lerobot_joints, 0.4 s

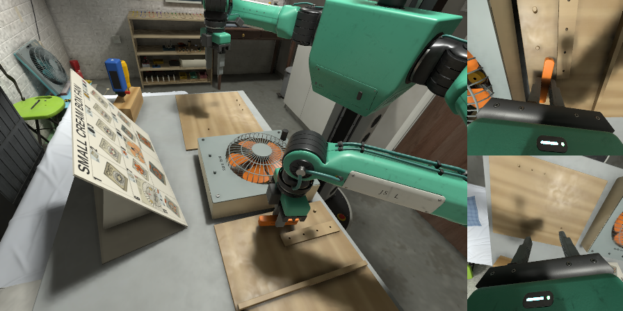R joints 91 69 -77 125 -82 101 -128, 454 -327 1016, 0 0 -100, -8 100 0, 58. L joints 76 41 -84 100 79 -88 27, 592 196 848, 0 0 -100, 52 86 0, 17. Torso joints 587. Base. Camera 882 344 1302, -48 -57 -66, -81 59 8
{"right_j1.pos": 90.9, "right_j2.pos": 69.1, "right_j3.pos": -77.5, "right_j4.pos": 124.5, "right_j5.pos": -82.3, "right_j6.pos": 100.8, "right_j7.pos": -128.2, "right_grip.pos": 53, "left_j1.pos": 75.5, "left_j2.pos": 41.4, "left_j3.pos": -83.6, "left_j4.pos": 99.6, "left_j5.pos": 78.8, "left_j6.pos": -88.3, "left_j7.pos": 26.6, "left_grip.pos": 16, "t1.pos": 587.3, "forward.pos": 0.0, "left.pos": 0.0, "turn_left.pos": 0.0}

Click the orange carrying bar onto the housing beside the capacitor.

{"right_j1.pos": 91.1, "right_j2.pos": 69.0, "right_j3.pos": -77.4, "right_j4.pos": 124.5, "right_j5.pos": -82.1, "right_j6.pos": 101.0, "right_j7.pos": -128.2, "right_grip.pos": 53, "left_j1.pos": 82.7, "left_j2.pos": 37.9, "left_j3.pos": -81.2, "left_j4.pos": 98.9, "left_j5.pos": 84.9, "left_j6.pos": -95.0, "left_j7.pos": 20.9, "left_grip.pos": 0, "t1.pos": 585.6, "forward.pos": 0.1, "left.pos": 0.0, "turn_left.pos": 0.0}
